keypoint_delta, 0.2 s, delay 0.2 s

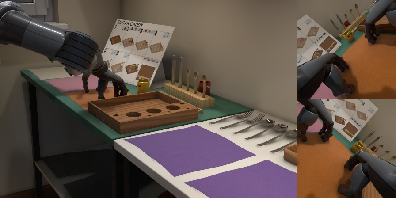R -140 448 1478, 0 100 1, 73 -1 68, 54, tips 16 12 123, 27 81 125, 6 85 125, -16 81 121. L -219 447 1631, 0 100 0, -95 0 -33, 50, tips 17 -15 124, 27 -80 125, 6 -83 124, -16 -80 121. Base. Camera 1264, 0 29 96, 100 -2 0

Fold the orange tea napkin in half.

R501504501530500528468501470t502526496i499485498m500487499r501490500 L501504501502500500493501497t500502500i500499500m500503501r500500500 B500500500
